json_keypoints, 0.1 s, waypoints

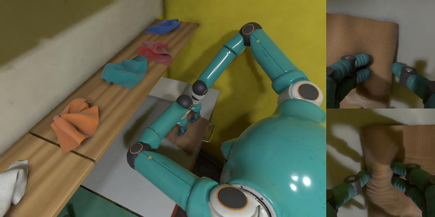R 470 -174 849, 24 5 -97, -97 -5 -24, 29, tips 0 -24 146, 12 22 147, -12 23 147. L 469 -59 855, 26 -1 -97, 96 6 26, 28, tips 0 24 146, 12 -22 146, -12 -21 146. Base. Camera 50 418 1659, 50 -49 -71, -75 -66 -7
{"right": {"points": [441.8, -179.7, 965.0, 494.3, -173.1, 854.5, 446.5, -175.5, 842.7], "thumb": [0.0, -23.9, 145.5], "index": [11.5, 22.4, 146.5], "middle": [-11.5, 22.5, 146.8]}, "left": {"points": [437.6, -58.0, 970.9, 491.9, -57.6, 861.1, 445.3, -60.6, 848.7], "thumb": [0.0, 23.6, 145.6], "index": [11.5, -22.3, 146.5], "middle": [-11.5, -21.2, 146.4]}, "base": [0.0, 0.0, 0.000]}

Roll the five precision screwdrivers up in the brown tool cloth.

{"right": {"points": [443.6, -179.4, 965.4, 495.0, -173.3, 854.3, 446.4, -175.2, 843.0], "thumb": [0.0, -23.7, 145.7], "index": [11.5, 22.9, 146.6], "middle": [-11.5, 22.7, 147.0]}, "left": {"points": [437.3, -58.6, 969.6, 492.0, -57.8, 860.0, 445.0, -60.8, 847.4], "thumb": [0.0, 24.0, 145.6], "index": [11.5, -22.5, 146.5], "middle": [-11.5, -24.3, 148.0]}, "base": [0.1, 0.0, 0.000]}
